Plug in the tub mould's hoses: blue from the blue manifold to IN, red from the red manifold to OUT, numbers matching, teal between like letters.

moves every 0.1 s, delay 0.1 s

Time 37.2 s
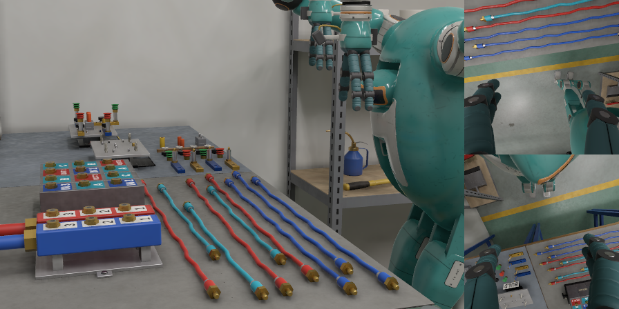C512 R553528647500600500508500400126t500425646i512574647m488574647e539484719 L559540559501600500492500600126t500575645i512426647m488426647e626473529

hold
R499505500500500499500e495510498 L499505500500500499500e496509496
R498514500500500498500e485528494 L499514500500500498500e491524490
R497523500500500498500e478543491 L498524500500500498500e491527493
R498526499e478544490 L497526500e496518502
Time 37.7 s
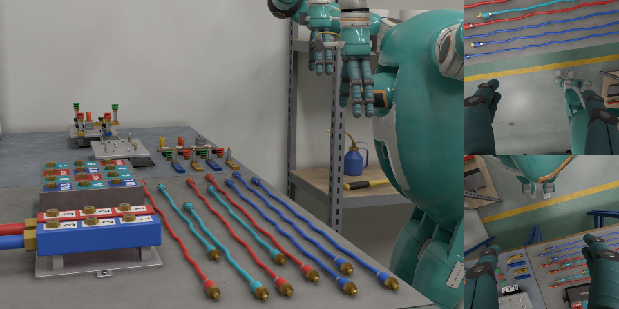C512 R552532647502600500508500400126t500425646i512574647m488574647e536489718 L559545559503600500492500600126t500575645i512426647m488426647e624478527

R500523500e482538490 L499523500e503510509
R502519501e486532490 L502519501e506509511
R503517500500500501500e488529490 L502516500500500501500e507512510
R502513500500500502500e491525490 L501513500500500502500e508515509
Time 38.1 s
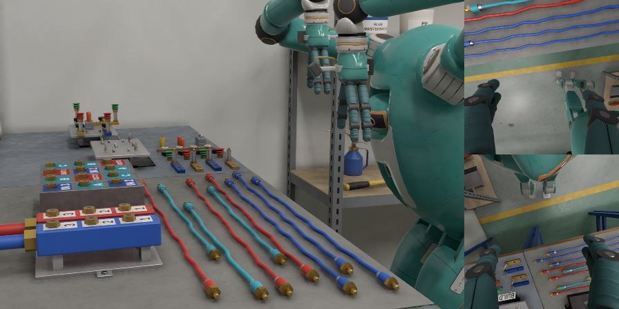C512 R552543647502600500508500400126t500425646i512574647m488574647e528507714 L558555559503600500492500600126t500575645i512426647m488426647e624485529

R502506500e494517491 L501506500e508514506
R502499500500500501500e498505495 L501499500500500501500e505507502
hold
hold
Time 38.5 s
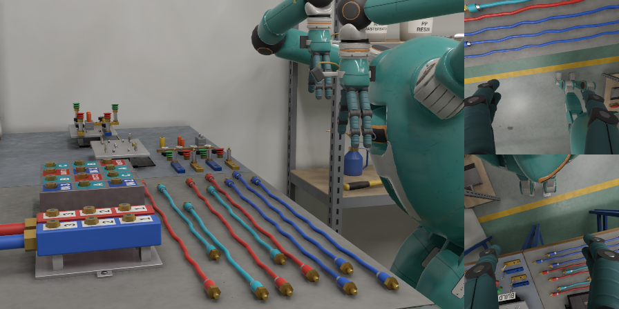C512 R553544647500600500508500400126t500425646i512574647m488574647e525515710 L559557559500600500492500600126t500575645i512426647m488426647e627490532

hold
hold
B500501500
B502504501
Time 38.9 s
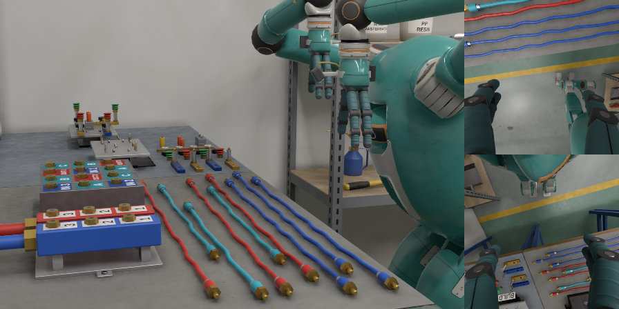C512 R553545647500600500508500400126t500425646i512574647m488574647e525514710 L559557559501600500492500600126t500575645i512426647m488426647e627490531

B504509502
B505514503
B506519503
B508522504
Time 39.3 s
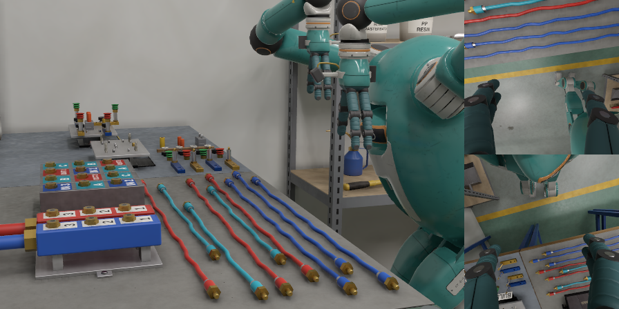C512 R551545642500600500508500400126t500425646i512574647m488574647e524514706 L558557554501600500491500600126t500575645i512426647m488426647e627490528

B510526505
B511529505
B511532506
B512534506
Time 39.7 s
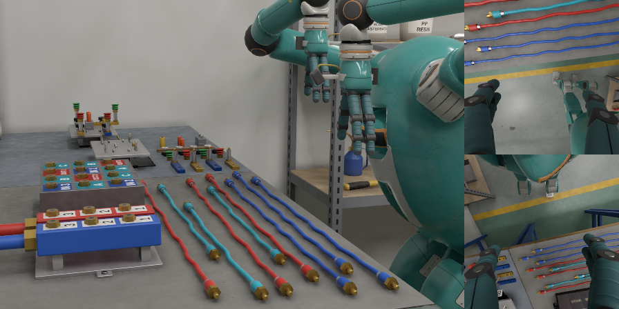C512 R548545629500600500510500400126t500425646i512574647m488574647e520514693 L556557541501600500490500599126t500575645i512426647m488426647e625490516

B513536507
B513536507
B513537507
B514537507
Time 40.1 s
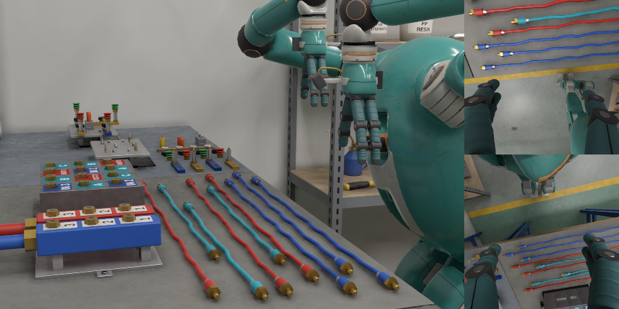C512 R544545611500600500512500401126t500425646i512574647m488574647e515514675 L554557523501600500488500599126t500575645i512426647m488426647e624490500

B513536507
B512534506
B512532506
B511530505
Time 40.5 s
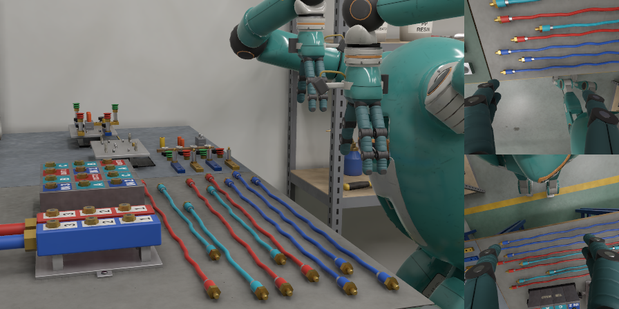C512 R541545593500600500514500401126t500425646i512574647m488574647e510514657 L552557505501600500486500599126t500575645i512426647m488426647e623490484

B510527505
B508523504
B507519504
B506515503
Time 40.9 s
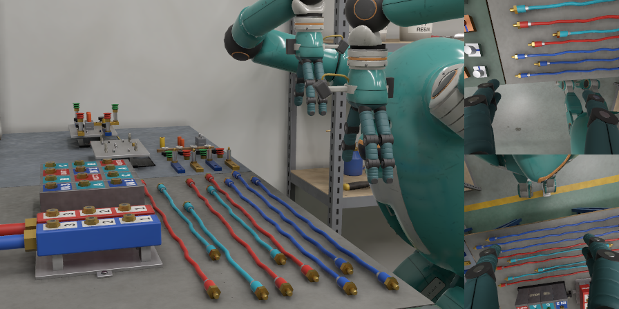C512 R539545580500600500515500401126t500425646i512574647m488574647e507514643 L551557492501600500484500599126t500575645i512426647m488426647e622490472

B504510502
B502505501
hold
hold
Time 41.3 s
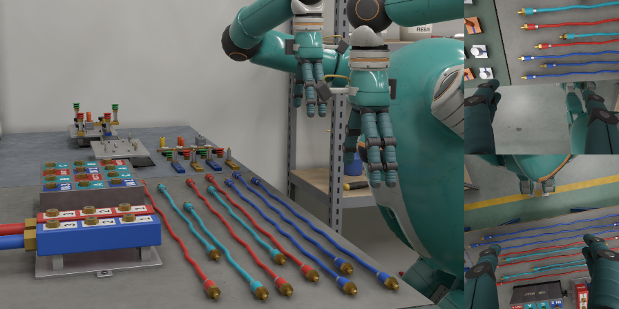C512 R538545576500600500516500401126t500425646i512574647m488574647e505514637 L551557488501600500484500599126t500575645i512426647m488426647e622490467

hold
hold
hold
R494502500500504501500t500507500i500493500m500493500e501493507 Lt500492500i500508500m500508500
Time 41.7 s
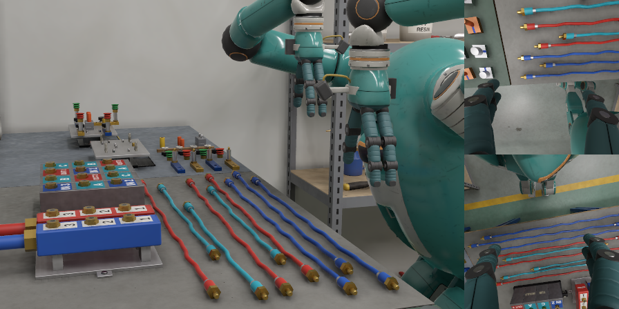C512 R538545576500600500516500401126t500425646i512574647m488574647e505514637 L551557488501600500484500599126t500575645i512426647m488426647e622490467

R487504500500509501500t500512500i500488500m500488500e502488512 Lt500488500i500512500m500512500
R481505500500513501500t500511500i500489500m500489500e503486514 Lt500489500i500511500m500511500
R478506499501516502500t500509499i500490499m500490499e503485514 Lt500491500i500511500m500511500
R476507498501517502500t500507500i500489500m500489500e506480515 Lt500493500i500511500m500511500
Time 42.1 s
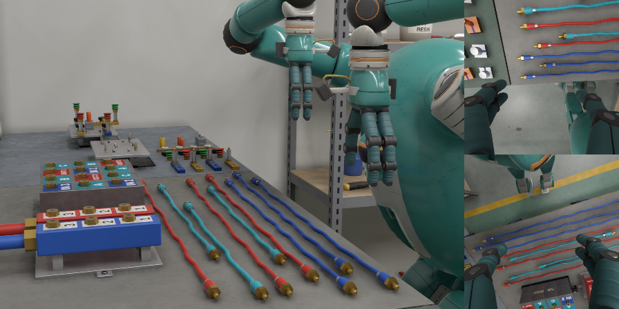C512 R532547576499600500501501400108t500437646i512562647m488562647e506511641 L551557488501600500484500599108t500563646i512438647m488438647e622490467

R474509498500518502500t500506500i500489500m500489500e504487512 Lt500494500i500511500m500511500
R473510499500519503500t500506500i500488500m500488500e501497507 Lt500494500i500511500m500511500
R473510499500519503500t500507500i500489500m500489500 Lt500494500i500511500m500511500
R474512499500519502500t500507500i500489500m500489500 Lt500493500i500511500m500511500
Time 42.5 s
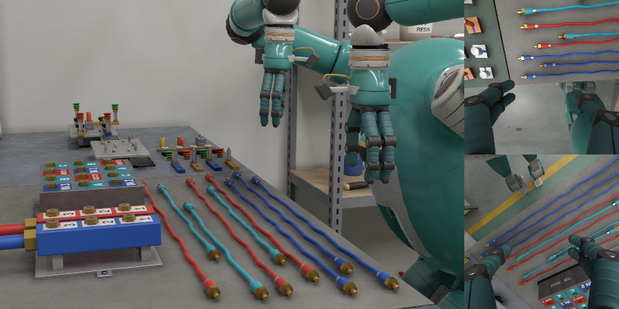C512 R520551575496600502473501404087t500445646i512548647m488548647e508505645 L551557488501600500484500599088t500556646i512451647m488451647e622490467

R474511499500519503500t500508500i500488500m500488500 Lt500492500i500511500m500511500
R474513499501519503500t500508500i500488500m500488500 Lt500491500i500512500m500512500
R474514499501519502500t500509500i500488500m500488500 Lt500491500i500512500m500512500
R474515499500519502500t500509500i500488500m500488500 Lt500491500i500512500m500512500
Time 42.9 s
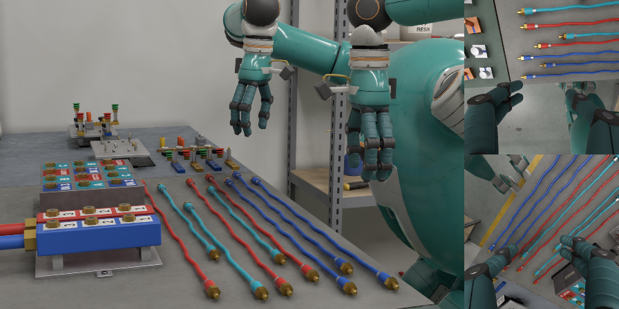C512 R509556575493600505446501416064t500454646i512535647m488535647e507507646 L551557488501600500484500599065t500546646i512464647m488464647e622490467

R474516499500519503500t500509500i500488500m500488500 Lt500491500i500513500m500513500
R474517498500519503500t500512500i500494500m500494500 Lt500489500i500506500m500506500
R474519498501519503500t500512500i500495500m500495500 Lt500488500i500506500m500506500
R474521499501518503500t500512500 Lt500487500
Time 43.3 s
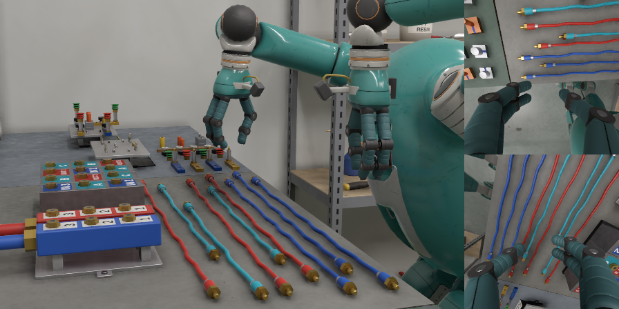C512 R497564575492599508424499435041t500466646i512524647m488524647e506511644 L551557488501600500484500599041t500535646i512476647m488476647e622490467

R473523499500518502500t500504499i500496499m500496499 Lt500496499i500505499m500505499
R474525499500518502500t500514495i500488496m500488496e498510493 Lt500486495i500512496m500512496
R476526499500517503500t500503499i500498499m500498499 Lt500495499i500503499m500503499
R481522499500514503500t500512497i500492498m500492498 Lt500487497i500507498m500507498
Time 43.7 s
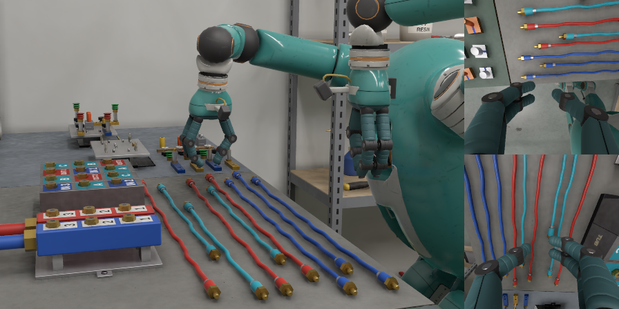C512 R485574575491599511409497458021t500478644i512516645m488516645e505516641 L551557488501600500484500599021t500522644i512484645m488484645e622490467

R486519499500510501500t500498502i500506502m500506502 Lt500502502i500494502m500494502
R491511499500506501500
R495506500500503501500
R498502500
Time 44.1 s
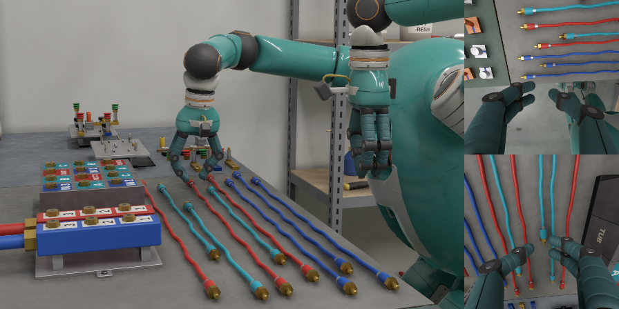C512 R480581574491599513404495471023t500479645i512519646m488519646e504520639 L551557488501600500484500599023t500520645i512481646m488481646e622490467

R500501500i500501500m500501500
hold
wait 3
L499501502502499500500
L497502506504498501500
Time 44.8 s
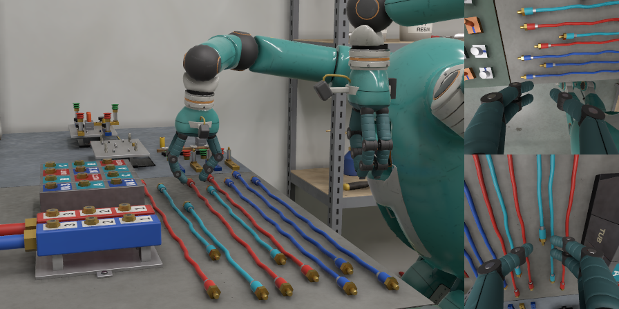C512 R480581574491599513404495471026t500478645i512521646m488521646e504520639 L551557488501600500484500599025t500522645i512480647m488480647e622490467

L495504510506497502500
L494505514509496503500
L492505519512494504500
L490504522515492504500
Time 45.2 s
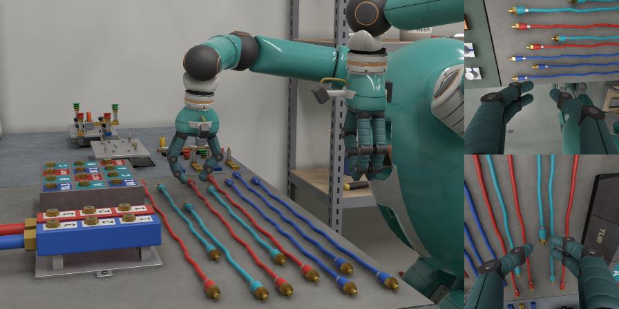C512 R480581574491599513404495471026t500478645i512521646m488521646e504520639 L549559493498600509479490597025t500522645i512480647m488480647e621491466

L487503525518490504500
L484502528520488504500
L482500530522486503500
L479496530524483503500
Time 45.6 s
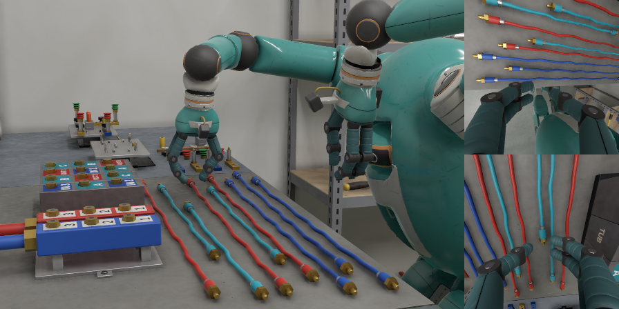C512 R480581574491599513404495471026t500478645i512521646m488521646e504520639 L543560504489594534467465587025t500522645i512480647m488480647e620494463

L476493528526481503500
L473491525527478501500e496512492
L470488521528475499500e495514491
L466487516529473498500
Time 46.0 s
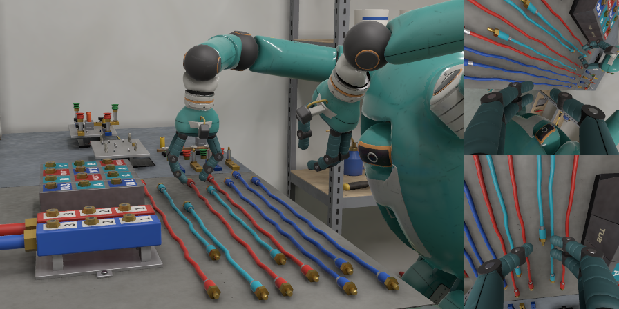C512 R480581574491599513404495471026t500478645i512521646m488521646e504520639 L532557517472575560447436555025t500522645i512480647m488479647e618498460

L464488508530471496500
L463492500530469493500
L462496491530467491500
L463504483529465488500
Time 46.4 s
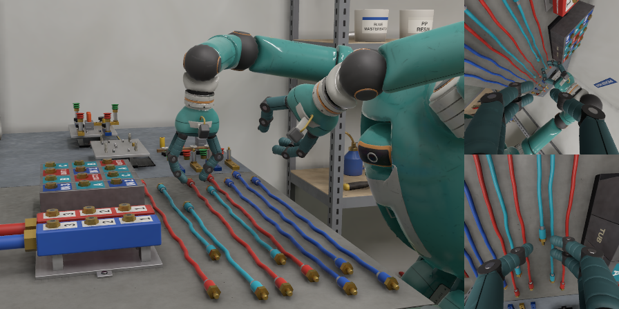C512 R480581574491599513404494471026t500478645i512521646m488521646e504520639 L516552522447548570430429496025t500522645i512479647m488479647e615503457

L466513476528463485500
L471524470527462482500
L478535465525462479500
L487544463522462477500
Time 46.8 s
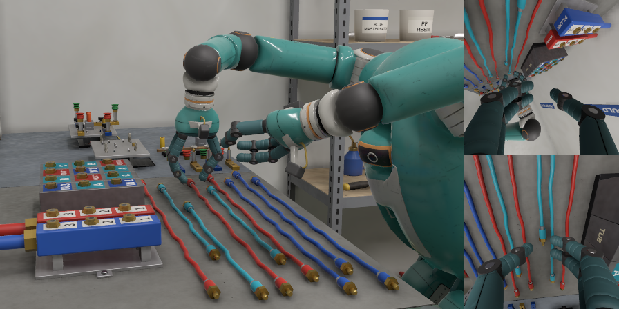C512 R480581574491599513404495471026t500478645i512521646m488521646e504520639 L501557511422537550438460432025t500522645i512479647m488479647e611509454

L492545463518462478500
L489531463514464482500
L479505463510466489500
L472482466507469494500
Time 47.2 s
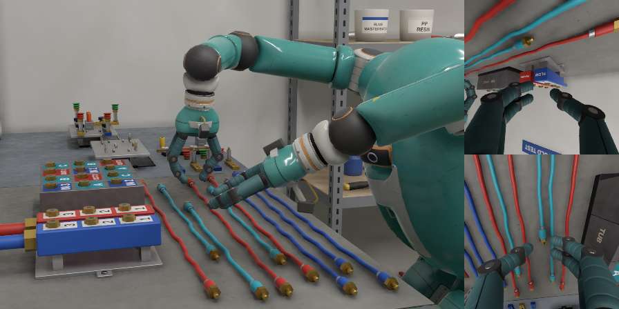C512 R480581574491599513404495471026t500478645i512521646m488521646e504520639 L495575494417553516480499402025t500522645i512479647m488479647e604514452

L473472472506471495500
L480470478507473495500e473499503
L488472484508474494500
L496476489511474492500
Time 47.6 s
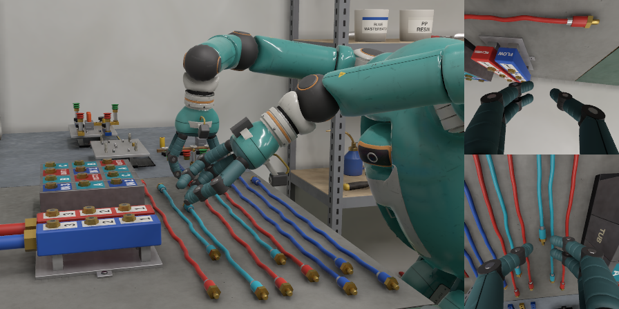C512 R480581574490599513404495471026t500478645i512521646m488521646e504520639 L484565481421560486525510404025t500522645i512479647m488479647e594515452

L506492489517471488500
L515509486522466487500
L521521486523464488500
L523524488521466489500e494498502
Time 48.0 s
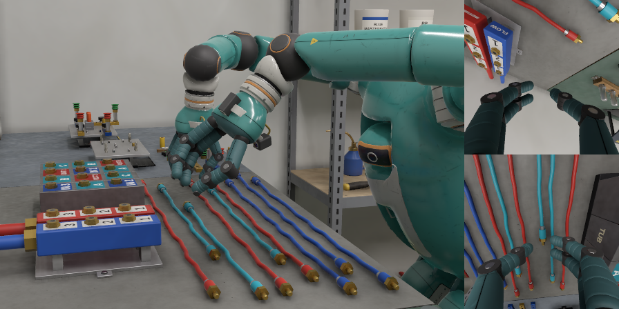C512 R480581574491599513404495471026t500478645i512521646m488521646e504520639 L487562475443577472566523428025t500522645i512479647m488479647e585515454

R500500500 L523523491518468490500
L521518494515469491500
L521516495513472491500
L519513497511475492500
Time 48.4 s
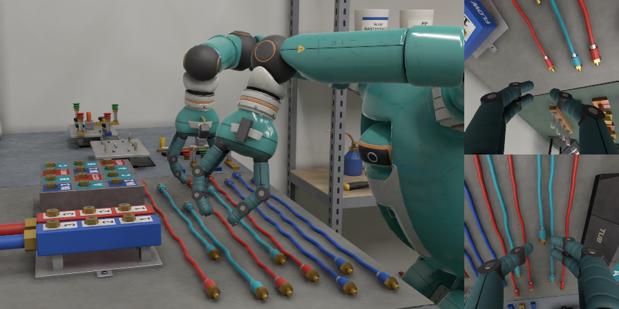C512 R480581574491599513404495471026t500478645i512521646m488521646e504520639 L498571471470592474594524477025t500522645i512479647m488479647e582515454

L517510499509477492500
L515508500507480493500
L513506500506483494500e499497501
L510504500504486495500
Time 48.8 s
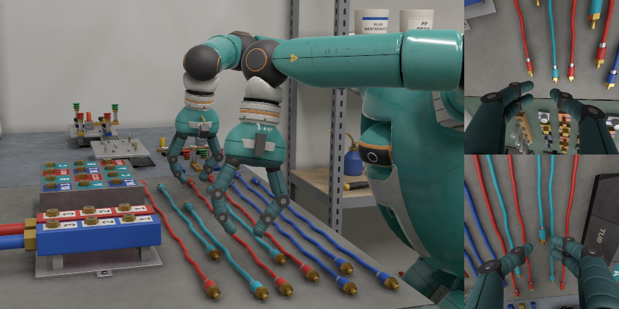C512 R480581574491599513404495471026t500478645i512521646m488521646e504520639 L507577471491598480598512517025t500522645i512479647m488479647e581515454

L508502501503489496500
L506503501502493496500
L503501500501496498500
L501500500501498499500
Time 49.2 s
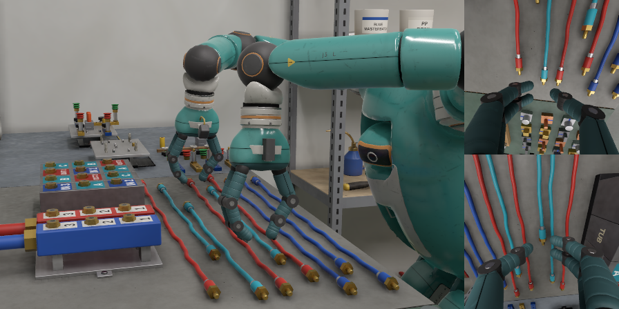C512 R480581574491599513404495471026t500478645i512521646m488521646e504520639 L510578471499599484595506531025t500522645i512479647m488479647e580515455

L501500500
L500500500500500500500
L500500500
hold
hold
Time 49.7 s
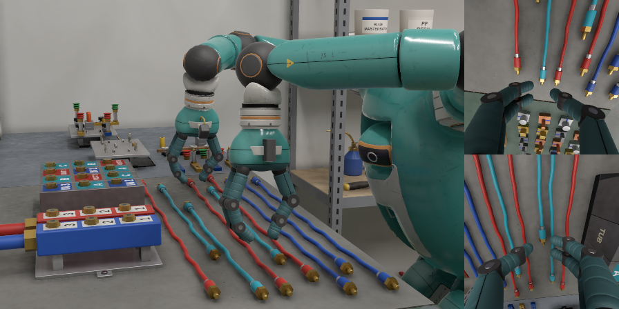C512 R480581574491599513404495471026t500478645i512521646m488521646e504520639 L510578471500599484594505533025t500522645i512479647m488479647e580515455

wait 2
R499508501 L500511499500501500500
R498516503 L499521499500503500500
R498519503 L499526499500503500500
R497518502 L499525499500502500500
